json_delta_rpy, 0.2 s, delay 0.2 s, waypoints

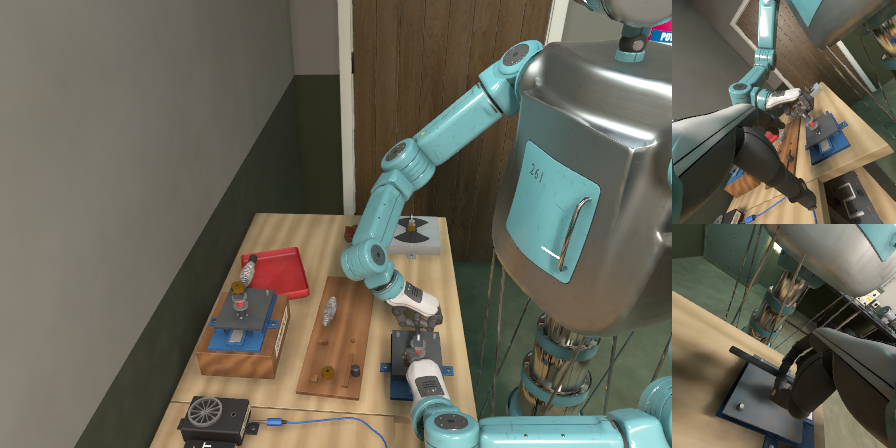R 319 -62 74, -7 -10 -99, -87 49 1, 0, tips 18 35 106, 20 53 108, 6 45 63. L 403 138 131, -6 -44 -90, 11 89 -44, 96, tips 15 12 123, 24 -105 124, 6 -106 125. Base. Camera 657 649 825, -20 -82 -53, -97 25 -3

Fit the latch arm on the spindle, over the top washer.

{"right": {"position": {"x": 0.1, "y": 0.0, "z": 0.2}, "rotation": {"roll": -0.4, "pitch": 0.5, "yaw": 0.0}, "grip": 0.01, "thumb": {"thumb_x": -0.1, "thumb_y": -1.6, "thumb_z": 0.0}, "index": {"index_x": 0.6, "index_y": 1.4, "index_z": 0.0}, "middle": {"middle_x": -0.1, "middle_y": -1.0, "middle_z": 1.2}}, "left": {"position": {"x": 0.8, "y": -0.2, "z": 0.5}, "thumb": {"thumb_x": 0.0, "thumb_y": -0.1, "thumb_z": 0.0}, "index": {"index_x": -0.8, "index_y": -0.2, "index_z": -0.1}}, "base": {"forward": 0.7, "left": 0.2, "turn_left": 0.0}}
